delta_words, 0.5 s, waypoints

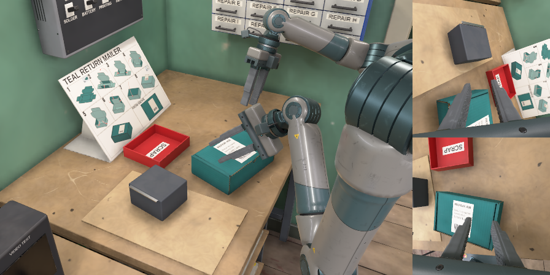R 147 612 1115, -27 93 -26, 63 37 68, 40. L 45 627 866, -70 65 30, -49 -74 45, 40. Base. Camera 794, 1 56 83, 100 -2 0

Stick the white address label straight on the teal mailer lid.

R up 3 away 6 tipaway 0 L near 1 tipaway 0 B500500500
